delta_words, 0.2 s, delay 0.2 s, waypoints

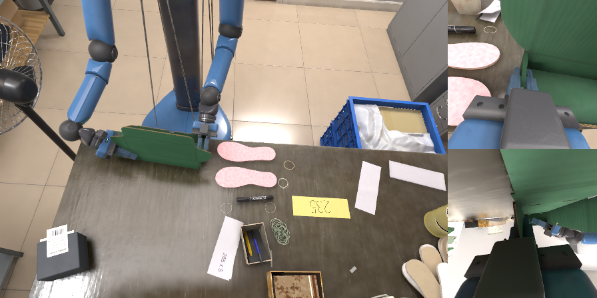R -297 932 467, 85 50 -14, 12 7 99, 7. L -42 933 474, -12 48 -87, -99 1 14, 12. Base. Camera 973, 4 88 47, 100 -5 0

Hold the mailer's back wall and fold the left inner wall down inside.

R right 2 down 2 tipnear 1 open 11 L down 2 near 2 tipnear 1 tipright 1 close 5 B500500501
